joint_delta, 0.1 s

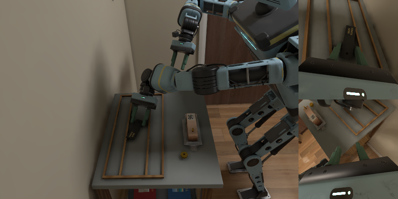R joints 123 54 -93 132 -109 51 31, 460 -96 128, 37 54 -75, 82 -58 -2, 46. L joints 116 -1 -114 54 -125 96 129, 674 153 17, 37 71 -60, 91 -40 8, 43. Torso joints 358. Base. Camera 607 932 754, 1 -78 -62, -99 6 -9

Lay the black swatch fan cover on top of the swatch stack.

L500500500500500500500460
